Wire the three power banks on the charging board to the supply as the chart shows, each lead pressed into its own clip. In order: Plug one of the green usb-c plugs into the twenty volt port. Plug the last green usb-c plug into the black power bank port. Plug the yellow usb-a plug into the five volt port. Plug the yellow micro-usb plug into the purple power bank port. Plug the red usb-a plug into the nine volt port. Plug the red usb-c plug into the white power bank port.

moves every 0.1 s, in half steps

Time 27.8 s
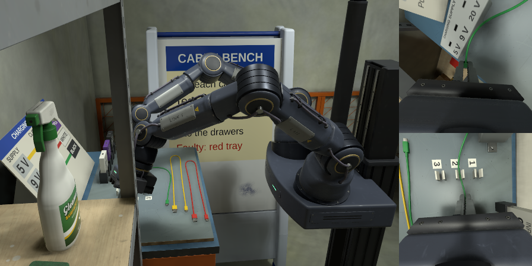C522 R443652508489590459402484491003e510567570 L446639446461588474574547548009e532549435

R502500492 L493480535530478527500e518450552
R503498495 L496486526523484520500e512448582
R503498495 L497486521518486517500e509458584
R503498495 L497486517516486516500e507472571
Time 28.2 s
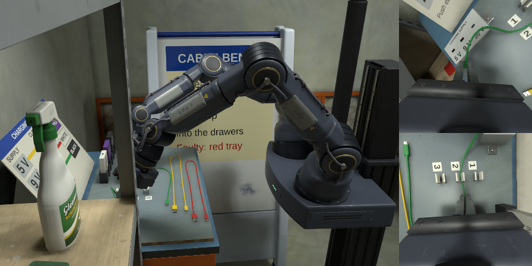C522 R443652506490590459402484491003e510568569 L444636453450585484559547566009e536540448

R503498495 L497486521518484517500e506478573
R501498494 L495486532527478525500e508480586
R503498490 L494484543535474532500e508486593
R503498490 L494484543537470536500
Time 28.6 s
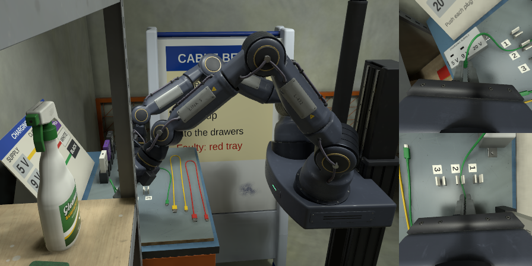C522 R443652505490590458402484491003e510568568 L443633459438578491540541582009e538535464

R504498489 L493486544536468537500
R502500489 L493490544539468537500
R503500490 L494494543539470537500e490512536
R503498490 L494500538537470536500e481516512
